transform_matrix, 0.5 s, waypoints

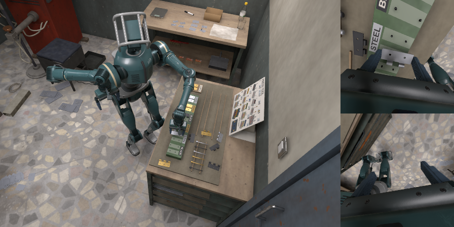R 257 -328 350, 0 0 -100, 0 -100 0, 110. L 536 -17 74, -1 1 -100, -75 -67 1, 74. Base. Camera 1075 -604 1317, -44 42 -79, 64 77 5
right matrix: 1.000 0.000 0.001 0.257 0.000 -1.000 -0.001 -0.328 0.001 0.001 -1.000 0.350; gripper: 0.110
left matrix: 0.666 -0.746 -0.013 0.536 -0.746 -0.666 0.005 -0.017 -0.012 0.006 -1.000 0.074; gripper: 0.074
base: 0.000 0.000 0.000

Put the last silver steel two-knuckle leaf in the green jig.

right matrix: 1.000 0.000 0.000 0.257 0.000 -1.000 0.000 -0.328 0.000 0.000 -1.000 0.350
left matrix: 0.557 -0.830 0.000 0.561 -0.830 -0.557 0.007 -0.040 -0.006 -0.004 -1.000 0.066; gripper: 0.060
